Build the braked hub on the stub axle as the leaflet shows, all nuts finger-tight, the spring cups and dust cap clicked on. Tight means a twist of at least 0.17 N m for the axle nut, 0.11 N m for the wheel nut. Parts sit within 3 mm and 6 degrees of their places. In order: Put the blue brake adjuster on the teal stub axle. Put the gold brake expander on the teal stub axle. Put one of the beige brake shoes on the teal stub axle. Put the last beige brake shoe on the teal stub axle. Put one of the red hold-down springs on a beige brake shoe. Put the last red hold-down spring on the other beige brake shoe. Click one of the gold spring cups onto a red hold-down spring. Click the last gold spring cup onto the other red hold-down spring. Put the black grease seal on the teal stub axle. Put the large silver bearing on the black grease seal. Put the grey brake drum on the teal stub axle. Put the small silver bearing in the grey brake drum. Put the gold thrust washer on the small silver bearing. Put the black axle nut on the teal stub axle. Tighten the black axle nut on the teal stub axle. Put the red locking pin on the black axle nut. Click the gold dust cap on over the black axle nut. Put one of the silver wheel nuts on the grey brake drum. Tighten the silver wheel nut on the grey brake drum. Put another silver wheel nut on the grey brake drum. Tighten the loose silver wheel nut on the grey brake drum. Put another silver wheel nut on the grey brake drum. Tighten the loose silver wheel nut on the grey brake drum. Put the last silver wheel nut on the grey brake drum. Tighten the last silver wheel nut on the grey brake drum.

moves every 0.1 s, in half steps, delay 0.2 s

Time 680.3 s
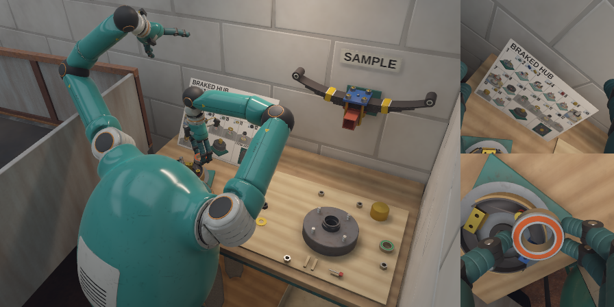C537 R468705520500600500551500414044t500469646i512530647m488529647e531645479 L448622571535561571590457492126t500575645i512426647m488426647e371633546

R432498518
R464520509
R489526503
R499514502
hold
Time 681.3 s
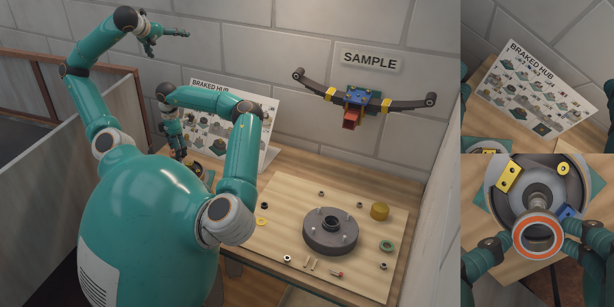C537 R449704525500600500552500415044t500469646i512530647m488529647e512645485 L448622571535561571590457492126t500575645i512426647m488426647e371633546

R510546506
R505558503
R502560501
R500552500
R500538500
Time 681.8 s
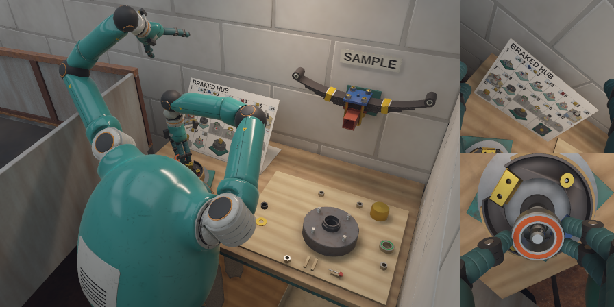C537 R451714526500600500552500415044t500469646i512530647m488529647e515650486 L448622571535561571590457492126t500575645i512426647m488426647e371633546

R500528500
R500524500
R500524500
R500524500
R500516500
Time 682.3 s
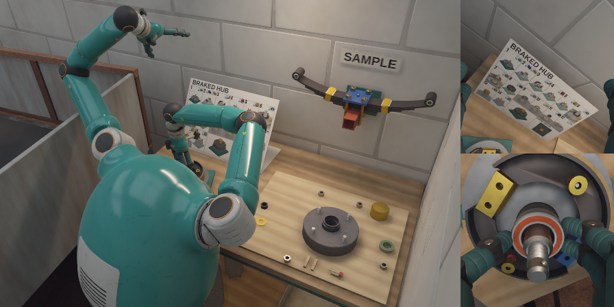C537 R451724526500600500552500415044t500469646i512530647m488529647e515655487 L448622571535561571590457492126t500575645i512426647m488426647e371633546

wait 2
R500504500t500505499i500496499m500497499
Rt500501500i500500501m500500501
Rt500498500i500502500m500502500
Rt500497500i500503500m500503500
Rt500496500i500504500m500504500
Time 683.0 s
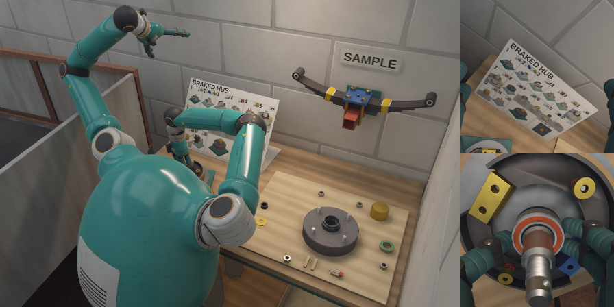C537 R451727526500600500552500415045t500468646i512531647m488530647e515657487 L448622571535561571590457492126t500575645i512426647m488426647e371633546

R500498500t500495500i500505500m500506500
R500484500t500497500i500503500m500504500
R500466500
R500446500
R500434500
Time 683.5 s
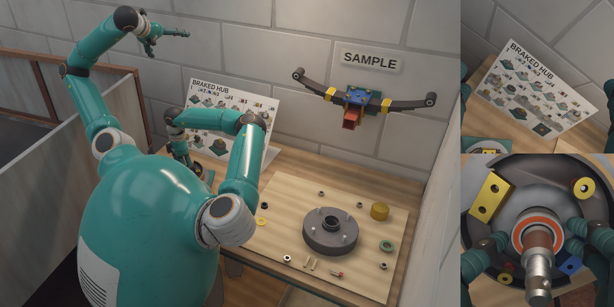C537 R451727526500600500552500415056t500463646i512536647m488536647e515657487 L448622571535561571590457492126t500575645i512426647m488426647e371633546

R500440500
R500458500
R500478500
hold
hold
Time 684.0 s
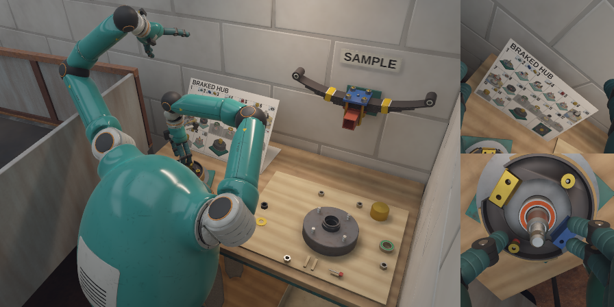C537 R451712526500600500552500415056t500463646i512536647m488536647e515649486 L448622571535561571590457492126t500575645i512426647m488426647e371633546

hold
Lt500505498i500495498m500495498
Lt500514492i500486493m500486493
Lt500522484i500477486m500477486
Lt500521482i500477484m500477484
Lt500515487i500484488m500484488
hold
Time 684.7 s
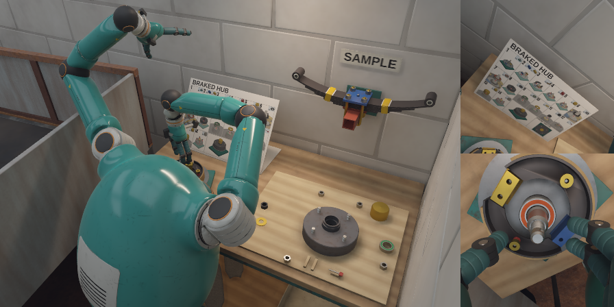C537 R452712526500600500552500415056t500463646i512536647m488536647e515649485 L448622571535561571590457492126t500587638i512414641m488414641e371633546

hold
hold
R500498500 L498498499
R498484499501500498500e492480493 L495482493503500499500e503492502
R498464499502500497500e485460482 L493460489504500498500e507480504
R498452499504500498500e479448472 L492448490504500498500e508470502
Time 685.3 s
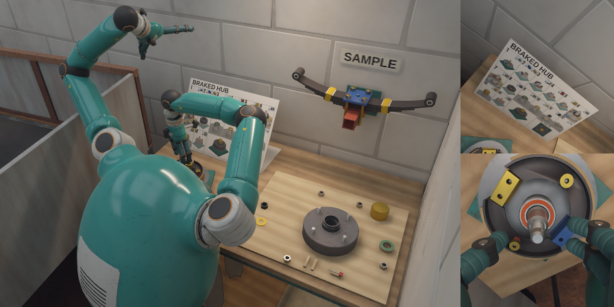C537 R452712526500600500552500415056t500463646i512536647m488536647e515649485 L448622571535561571590457492126t500602626i512398629m488398629e371633546

R499460497e479454469 L497458498e507470500
R501478498497500501500e482472475 L507480509499500502500e512484503
R502500501495500504500e492498490 L514508515495500504500e522504513
R502510504 L512516514e520510514
Le510504506
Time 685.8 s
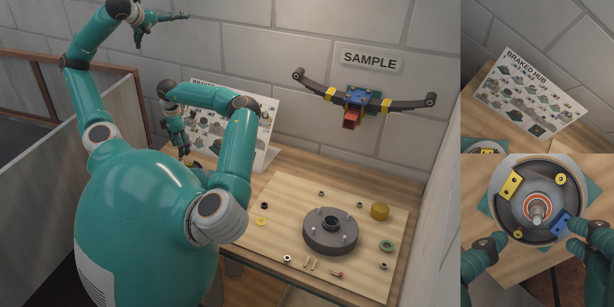C537 R451701526502600502552501415056t500463646i512536647m488536647e509637479 L446610569537559572589456491126t500602626i512398629m488398629e373627546

L498496499
hold
hold
B497496497
B493489492
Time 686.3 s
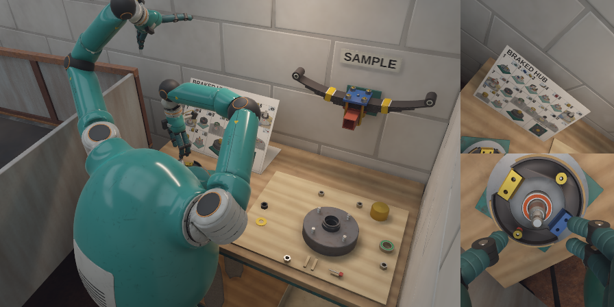C537 R451702526500600501552500415056t500463646i512536647m488536647e510639479 L448612571536561571590457492126t500602626i512398629m488398629e376628548

B489481487
B486474482
B484471480
B483470479
B484472480
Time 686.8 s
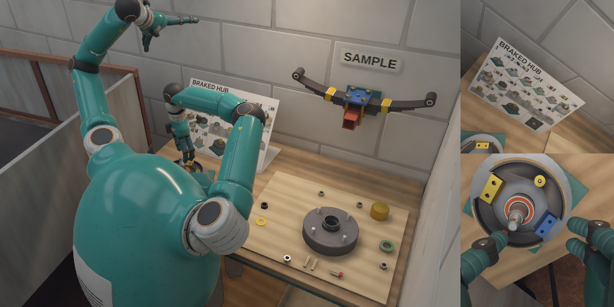C537 R457702518500600500549500413056t500463646i512536647m488536647e514639468 L455612563538561570589457489126t500602626i512398629m488398629e382628543

B487477484
B491484489
B495493494
hold
hold
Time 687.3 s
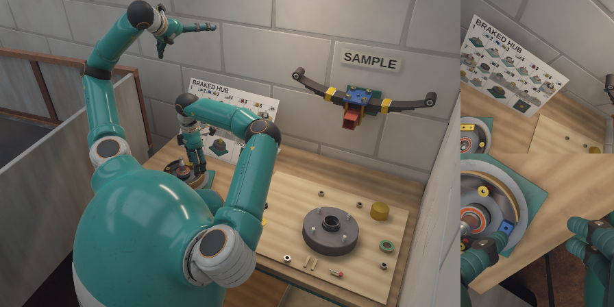C537 R468702501500600501543501410056t500463646i512536647m488536647e521639449 L469612546543560567589457483126t500602626i512398629m488398629e394628532

hold
hold
hold
hold
hold
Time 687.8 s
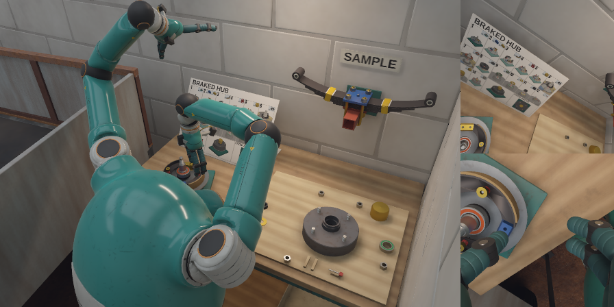C537 R468702502500600501543500410056t500463646i512536647m488536647e521639448 L469612547543561567588457482126t500602626i512398629m488398629e395628532

hold
hold
hold
Rt500494501i500506500m500506500 L500500500
Rt500474500i500525500m500525500
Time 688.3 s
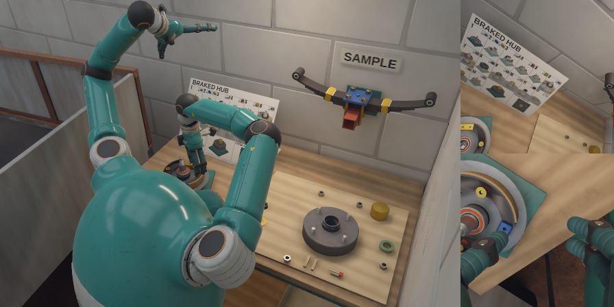C537 R468702501500600501543500410056t500463646i512536647m488536647e521639448 L469612547543561567588457482126t500602626i512398629m488398629e395628532

Rt500453492i500548492m500548492
Rt500448483i500552485m500552485
Rt500461481i500542481m500542481
Rt500478485i500524486m500524486
Rt500490492
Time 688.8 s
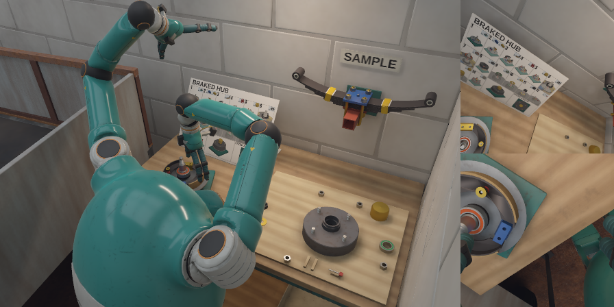C537 R468702501500600501543500410126t500420640i512579643m488578642e521639448 L469612547543561567588457482126t500602626i512398629m488398629e395628532

Rt500493494
Rt500499498i500499500m500498501 Lt500498501i500502501m500502501
R511502496500502500500t500509508i500488507m500488508 L505508494496498498500t500490509i500511507m500511507
R525504487501506503500t500512510i500487508m500487508 L512520483493496497500t500488510i500513508m500513508e494492495
R552510477503512503500t500512510i500487508m500488508 L528538471487492494500t500488509i500513508m500513508e497484492
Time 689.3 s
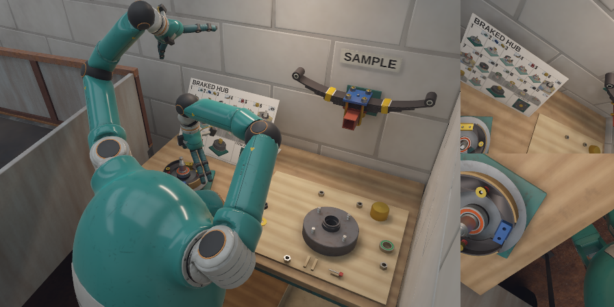C537 R468702501500600501543500410126t500399626i512602629m488601629e521639448 L469612547543561567588457482126t500602626i512398629m488398629e395628532

R578516469503516503500t500503502i500497501m500498500 L545554459481490489500t500496503i500503502m500503502e507484494
R593518465502518505500t500501500i500499500m500498501 L557566451477488487500i500501501m500501501e524486500
R598520463501520507500t500504502i500498501m500496502 L558570449476486489500t500497502i500503502m500503502
R599522461501522507500t500517509i500488507m500486508 L558572449474484488500t500491505i500509505m500509505e544494509
R599520461502520505500t500529512i500478510m500476510 L558570449474484488500t500501500i500502501m500502501e548492506
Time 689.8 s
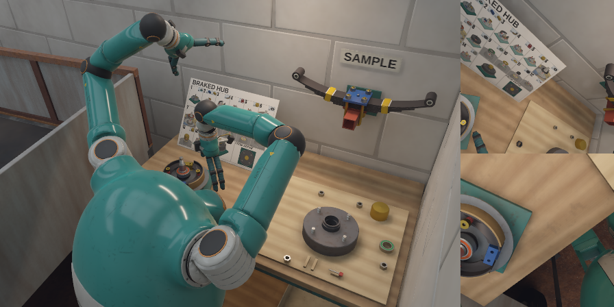C537 R483705495497600503532504405126t500410635i512589637m488589637e538639440 L478624538542566562586449496126t500590636i512411637m488411637e397625531

R597522460500520504500t500495498i500503499m500502499 L558570449476484489500t500498502i500503502m500503502e558498508
R596520462499520506500t500492497i500504499m500506498 L558570449476484489500t500488506i500511505m500511505e564504509
R598522463501520507500t500485494i500510496m500513495 L560572450474482490500t500499501i500499500m500499500
R599520461501520507500 L558570449475482491500
R599520461499520506500 L558570449475482491500
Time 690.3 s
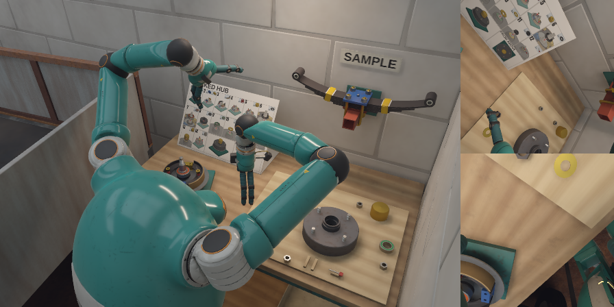C537 R510711484492600505513506401126t500418641i512582641m488580642e560644422 L494644524540576552579443522126t500584640i512418641m488418641e411625533

R599522461499520506500t500499499m500501499 L558572449475482491500
R599522461499522506500 L560572450475482493500
R596520462501520507500 L560572450476482494500
R596520462501520507500 L558572449476480494500
R596520462499520506500e515510437 L558572449476480494500
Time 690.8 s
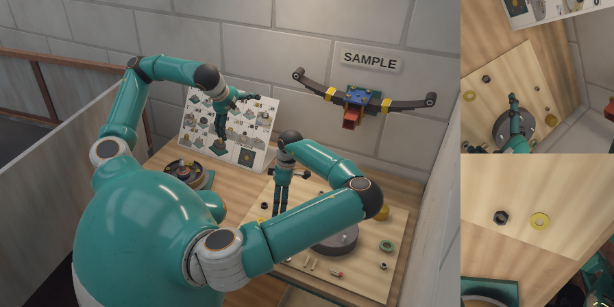C537 R537717474487599508492507401126t500414639i512585640m488585640e573649400 L509664509538584540569446548126t500586639i512415640m488415640e432630534

R599520461499520506500e510508443 L558572449476480494500
R599520461499520508500 L558572449476480496500
R596522462499520508500 L558572449477480496500
R596522462499520506500 L560572450477480496500
R595520464499520506500 L557572451477480496500
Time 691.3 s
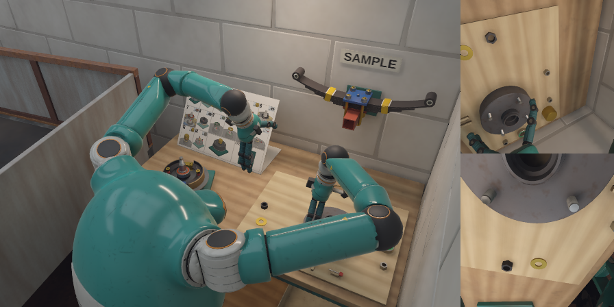C537 R563722463481598511473506404126t500414639i512585640m488586640e577653383 L525684495535590528555457571126t500586639i512415640m488415640e451640531

R593518465499520508500 L557572451477478498500e556544473
R577516471499516506500 L558572449477478498500
R554512478500510504500 L558572449478478499500
R527504488 L558570449478478499500
R509502495500502500500 L558572449478478499500
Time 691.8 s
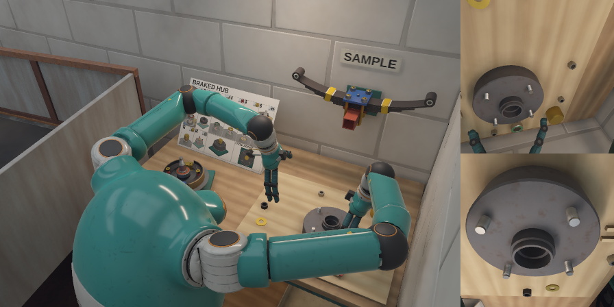C537 R588728454477596514456502410126t500414639i512585640m488586640e578658376 L541704481531594515538473589126t500586639i512415640m488415640e468653523

L557572451478480499500
L555570452479480502500
L544556461484484502500
L532538473489488500500
L517522488494492499500
